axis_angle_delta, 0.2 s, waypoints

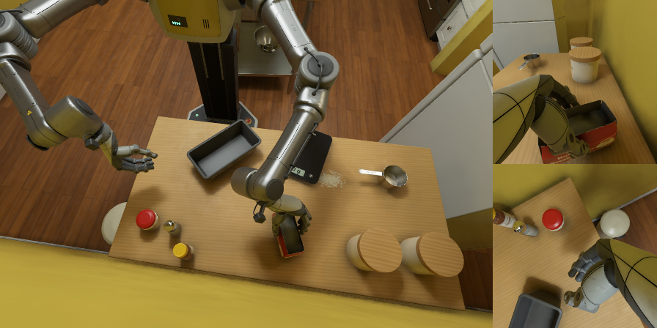R 651 -23 141, -26 78 -57, 43 -44 -79, 26, tips 15 29 134, 25 71 135, 6 72 135, -11 72 131. L 791 435 70, 49 17 -86, 33 -94 0, 60, tips 11 -6 134, 25 -82 136, 6 -83 135, -11 -89 131. Camera 917 312 798, -41 -5 -91, -14 99 0

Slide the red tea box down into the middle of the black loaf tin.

right gripper: 2.6; thumb: 0.0 0.0 0.0; index: 0.0 0.0 0.0; middle: 0.0 0.0 0.0
left position: 0.0 0.0 0.0; gripper: 4.2; thumb: 0.1 -1.2 -0.1; index: 0.0 0.5 -0.1; middle: 0.0 0.5 -0.1; ring: 0.0 0.1 0.0
